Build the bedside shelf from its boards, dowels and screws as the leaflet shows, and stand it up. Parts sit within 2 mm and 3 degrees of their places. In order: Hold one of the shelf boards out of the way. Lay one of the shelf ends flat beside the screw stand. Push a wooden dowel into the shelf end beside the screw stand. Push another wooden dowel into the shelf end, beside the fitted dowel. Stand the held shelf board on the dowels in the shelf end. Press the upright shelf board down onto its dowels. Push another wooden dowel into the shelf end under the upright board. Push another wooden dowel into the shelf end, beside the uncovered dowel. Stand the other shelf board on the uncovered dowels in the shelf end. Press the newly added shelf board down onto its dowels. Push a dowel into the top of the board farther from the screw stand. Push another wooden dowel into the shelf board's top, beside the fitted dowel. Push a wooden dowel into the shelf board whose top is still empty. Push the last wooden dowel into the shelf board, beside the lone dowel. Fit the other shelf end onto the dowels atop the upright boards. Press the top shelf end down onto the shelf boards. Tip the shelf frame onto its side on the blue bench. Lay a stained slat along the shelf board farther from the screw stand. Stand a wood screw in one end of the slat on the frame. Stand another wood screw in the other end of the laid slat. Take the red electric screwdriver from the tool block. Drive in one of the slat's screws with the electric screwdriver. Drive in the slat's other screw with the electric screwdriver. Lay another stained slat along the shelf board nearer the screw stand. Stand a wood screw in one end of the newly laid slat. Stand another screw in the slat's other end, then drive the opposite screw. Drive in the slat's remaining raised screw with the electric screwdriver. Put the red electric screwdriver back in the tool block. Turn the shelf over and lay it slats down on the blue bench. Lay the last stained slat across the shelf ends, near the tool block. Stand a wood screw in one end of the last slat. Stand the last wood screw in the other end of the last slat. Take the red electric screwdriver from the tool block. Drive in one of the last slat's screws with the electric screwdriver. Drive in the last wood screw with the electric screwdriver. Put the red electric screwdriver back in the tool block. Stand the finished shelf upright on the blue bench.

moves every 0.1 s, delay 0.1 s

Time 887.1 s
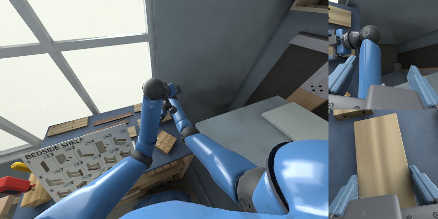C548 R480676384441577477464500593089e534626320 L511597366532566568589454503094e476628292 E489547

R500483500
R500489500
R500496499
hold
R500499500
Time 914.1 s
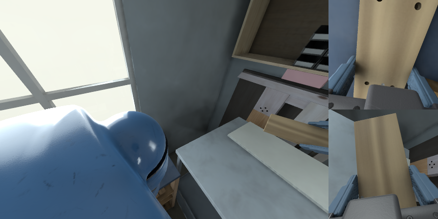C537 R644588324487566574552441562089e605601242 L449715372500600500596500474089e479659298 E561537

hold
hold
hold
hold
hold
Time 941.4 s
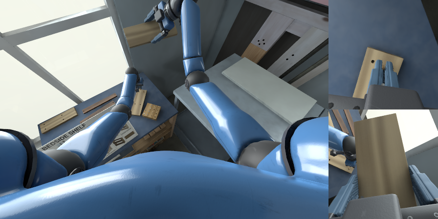C562 R482579405428566522469441574089e537593332 L447691405502597526600498499006e446625310 E498562

hold
L500500499
L501500499
hold
hold
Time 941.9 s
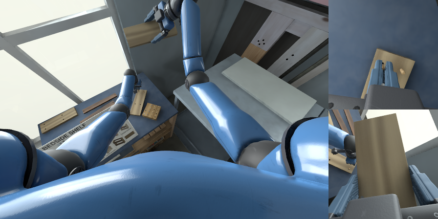C562 R482579405428566522469441574089e537593332 L443694405500597526600500500006e445624310 E498562

L500504500
L500508500
L500505500
hold
L500501500
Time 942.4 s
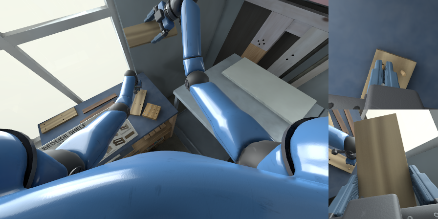C562 R482579405428566522469441574089e537593332 L443696405500597526600500500006e445623311 E498562

L500503499
L500503499
L500504499
L500505499
L500506499
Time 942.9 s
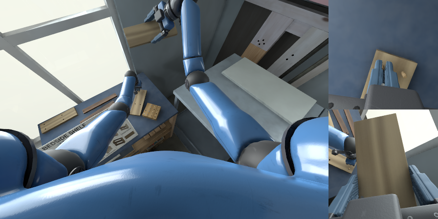C562 R482579405428566522469441574089e537593332 L443698405500597526600500500006e445623312 E498562

L500506499
hold
hold
L500502499
L500500499499500499514
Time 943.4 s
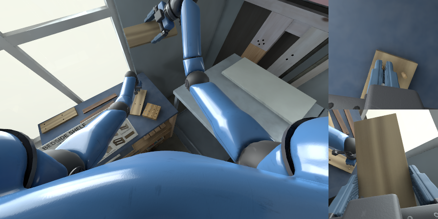C562 R482579405428566522469441574089e537593333 L443698405500597526600500500006e445622313 E498562

L501499499499500499510
L501499499500500500500
L500499499
hold
hold
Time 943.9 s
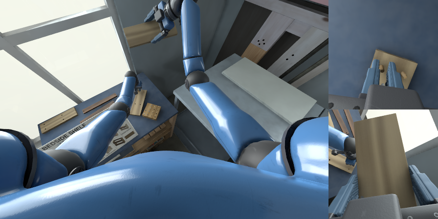C562 R482579405428566522469441574089e537593332 L443698405500597526600500500016e445623312 E498562

L500498500
L500493500
L501488499
L501491499
hold
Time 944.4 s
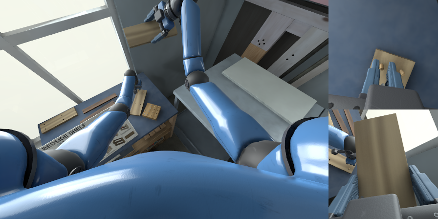C562 R482579405428566522469441574089e537593332 L444695405500597526600500500016e445624311 E498562

hold
L500500500500500500484
hold
hold
L500499499
hold
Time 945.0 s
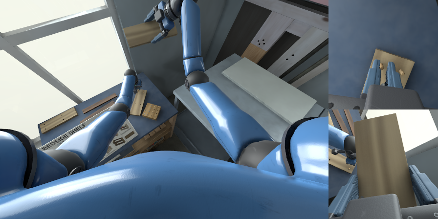C562 R482579405428566522469441574089e537593332 L444695405500597526600500500006e445624311 E498562

hold
hold
L500503500
L500507500
L500509500
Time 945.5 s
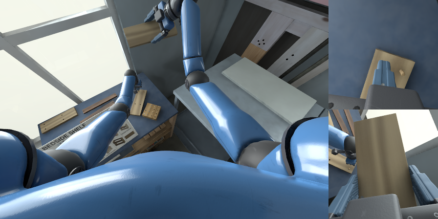C562 R482579405428566522469441574089e537593332 L444696405500597525600500500000e445624311 E498562

L500509500
L499513500
L499516501
L499515501
hold
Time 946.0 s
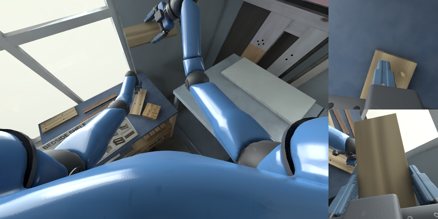C562 R482579405428566523469441574089e536593334 L443698407500597526600500500000e445621315 E498562

hold
L499505499
L500496498
L500485499
L500476499
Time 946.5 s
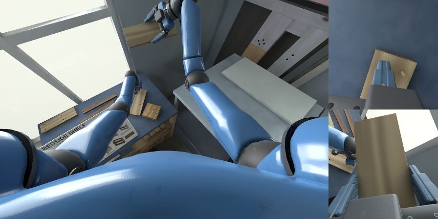C562 R482580405428566522469441574089e537593332 L444697404500597525600500500000e445623311 E498562

L500483497
L501493497
hold
hold
hold
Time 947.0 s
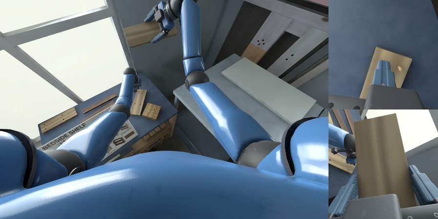C562 R482579405428566523469441574089e537593333 L444691405500597526600500500000e445625311 E498562

hold
L500499500
L500499500
L500499500
hold
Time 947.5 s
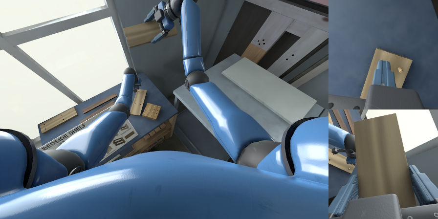C562 R482579405428566522469441574089e537593332 L444692405500597526600500500000e445624311 E498562

hold
hold
L490487506503498500500
L481474513505497501500
L475467517507497501500
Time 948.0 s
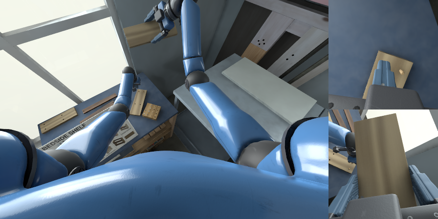C562 R482579405428566522469441574089e537593332 L441688407500596528600500502000e444624310 E498562

L473464519508496501500
L471463519508495502500
L471461520508496502500
L472463520508496501500
L474466518507496501500
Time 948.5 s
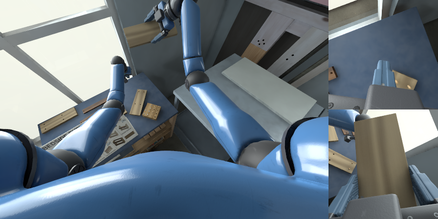C562 R482579405428566522469441574089e537593332 L425668418495591542600502509000e439620314 E498562

L478470515506496501500
L482475512505497501500
L490486506503499501500
L497495502
hold
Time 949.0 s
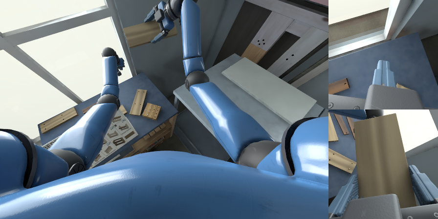C562 R482579405428566522469441574089e537593332 L416655425491587549599502514000e434615317 E498562

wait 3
L500499498
hold
L501499498
L501499499
hold
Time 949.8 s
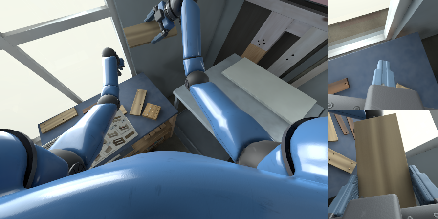C562 R482579405428566522469441574089e537593332 L416655424491587549599502514000e435615317 E498562

hold
B501501505
B503502519
B506503536
B508504549
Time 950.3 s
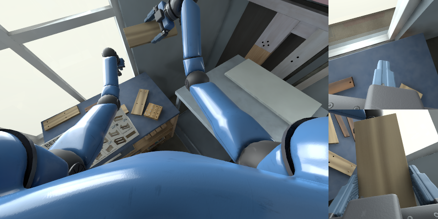C562 R482579405428566522469441574089e537593332 L416655424491586549599503514000e435615318 E498562

B509505556
B509505555
B508504546
B505503531
hold
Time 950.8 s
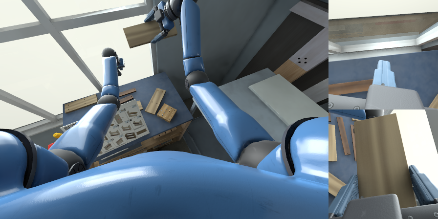C562 R482580404429567522468441574089e540593331 L417656424491587549599502514000e437615317 E498562

hold
hold
hold
hold
hold
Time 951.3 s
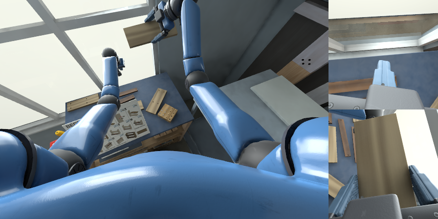C562 R482579405428566522469441574089e536593333 L416655424491586549599502514000e434615317 E498562

hold
hold
hold
hold
R499514504501502497500
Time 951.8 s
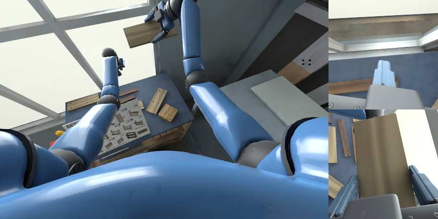C562 R482579405428566522469441574089e537593332 L416655424491587549599502514000e435615317 E498562

R496530509503504493500
R495540510504505490500
R496543510504505489500
R499547509505504487500
R502548507506504486500
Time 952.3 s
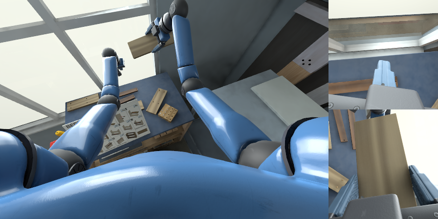C562 R481599410442575531465442573089e533599328 L416655424491587549599502514000e435615317 E498562

R504548505506504485500
R505546504506503484500
R506543502507501484500
R507541500507500483500
R508538498506500483500
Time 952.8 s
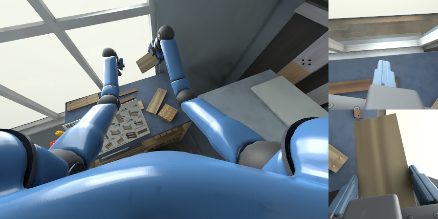C562 R483625412468584543451446569089e528610321 L416655424491587549599502514000e435615317 E498562

R508535497506499484500
R508532496506498484500
R510529496506498484500
R509526495506497484500
R509524494506496484500
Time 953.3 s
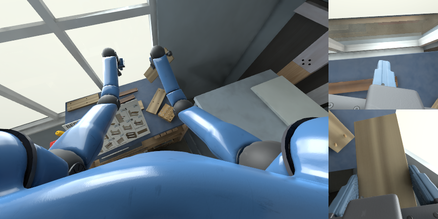C562 R488644411494585552433458561089e524619313 L416655424491587549599502514000e435615317 E498562

R508522493506496484500
R508520493506496484500
R508518493505495484500
R508516493505495484500
R506514492505495485500
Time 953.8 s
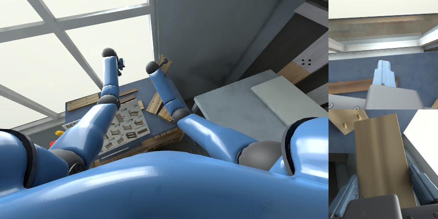C562 R493656408515578561418475551089e523626304 L416655424491587549599502514000e435615317 E498562

R505512492505495485500
R504510493504494486500
R504509493504495487500
R503507494504495489500
R502505495502496491500
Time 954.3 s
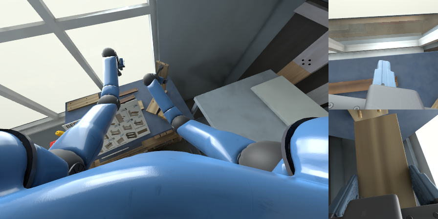C562 R495663404528566570409495541089e523632297 L416655424491587549599502514000e435615317 E498562

R501501497501498495500
hold
hold
hold
R500505500
R499510500
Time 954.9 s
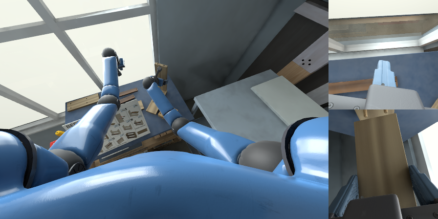C562 R496664403530564571407500538089e523633295 L416655424491587549599502514000e435615317 E498562

R499506500
R499501499
R499500499
R500502499
R500503500
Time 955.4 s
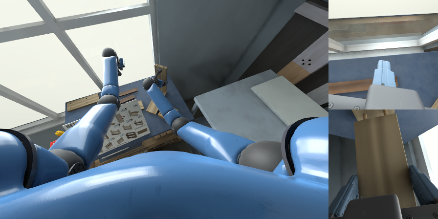C562 R495667403530564571407500538089e523633295 L416655424491587549599502514000e435615317 E498562

R500503499
R500504499
R500506499
R500508499500500500500
R500511499
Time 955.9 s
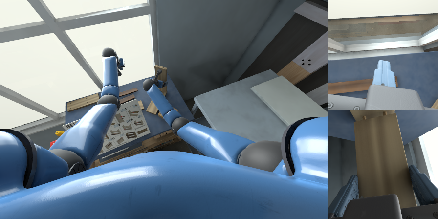C562 R495669404530563572408500538089e523633295 L416655424491586549599502514000e435615317 E498562

hold
R501510500
hold
hold
R501505499
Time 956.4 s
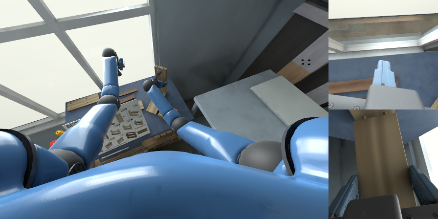C562 R495670404530562572408500538089e522633296 L416655424491586549599502514000e434615318 E498562

R501501499498500501514
R501500499
hold
hold
R500498498500500500500
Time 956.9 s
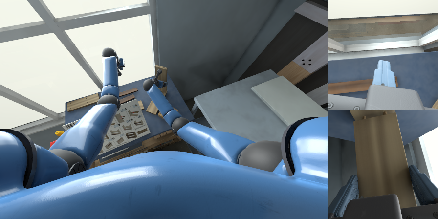C562 R495670403530563572408500538094e523633295 L416655424491587549599502514000e435615317 E498562

R497493493
R494488487
R493486484
R494486485
R497492491
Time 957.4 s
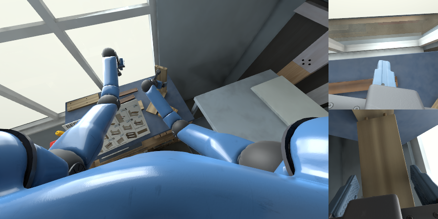C562 R493665399529563572407500538094e523635292 L416655424491587549599502514000e435615317 E498562

hold
hold
hold
hold
hold
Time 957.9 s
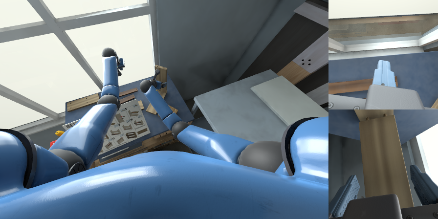C562 R492663397530563572407500538094e523636291 L416655424491587549599502514000e435615317 E498562

hold
R500499500
hold
hold
hold
L515497501498503500500
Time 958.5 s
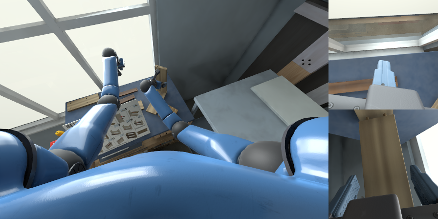C562 R492663397530563572408500538094e523636291 L416655424491587549599502514000e435615317 E498562

L530493502495505500500
L539490502493506499500
L543488501492507499500
L545485500492507499500
L545483498492506499500
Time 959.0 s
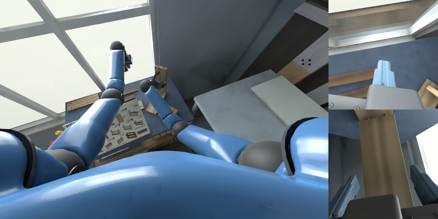C562 R492663397530563572408500538094e523636291 L435651425497592540600502503000e441609322 E498562

L545481496491506499500
L545480494491506500500
L545479491491505500500
L545479489491505500500
L544479486491505500500
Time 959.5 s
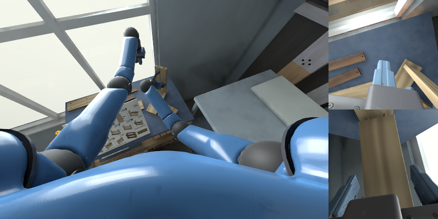C562 R492663397530563572408500538094e523636291 L460640422501597524600501492000e452596328 E498562

L543481483491505500500
L542483481491505500500
L541485479492505501500
L538489478493505501500
L534493478493505501500
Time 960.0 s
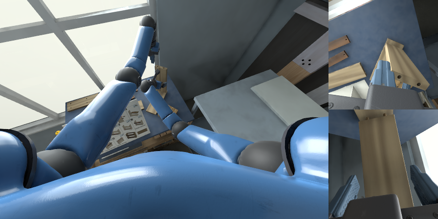C562 R492663397530563572408500538094e523636291 L484631412501600509598500482000e465586330 E498562

L529496480494505501500
L523499483495504501500
L513500489
hold
hold
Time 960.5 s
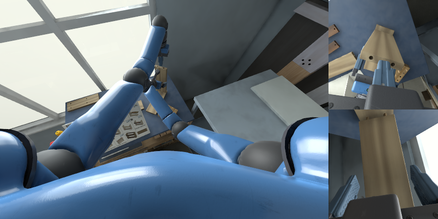C562 R492663397530563572408500538094e522636291 L495629404500600500597501476000e472585328 E498562

hold
L500500500
L500501500
L500509500
L499517501
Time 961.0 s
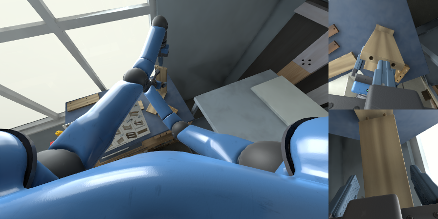C562 R492663397530563572408500538094e523636291 L495630404500600500597500476000e473585328 E498562

L499518501
L499515501
L499517501
L499522501499500500500
L499527502
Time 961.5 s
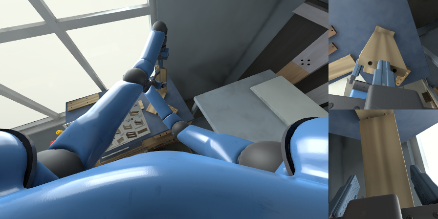C562 R492663397530563572408500538094e523636293 L495635406500600501597500476000e472586330 E498562

L499530503
L497529504
L496529504
L500529502
L503529501
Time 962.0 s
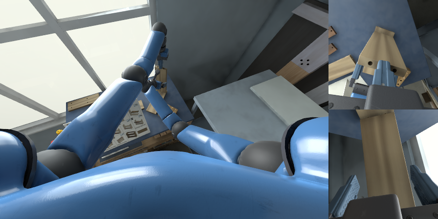C562 R492662398530563572408500538094e523636294 L495636407501600501597500476000e472583332 E498562

L499529502
L495529504
L499529502
L503529501
L499529503
